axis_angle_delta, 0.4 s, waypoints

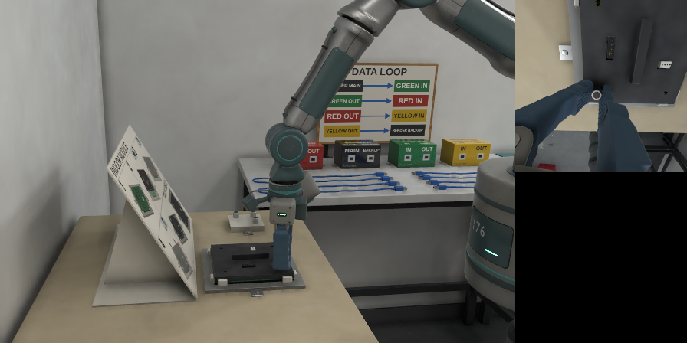R 606 -20 38, 0 0 -100, -29 -96 0, 15. Base. Camera 822 932 498, -16 -95 -27, -99 16 2

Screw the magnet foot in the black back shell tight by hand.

position: -0.5 0.5 0.0; rotation: 0.01 0.00 -1.00 50.0; gripper: 1.2
base: 0.0 -0.1 0.0
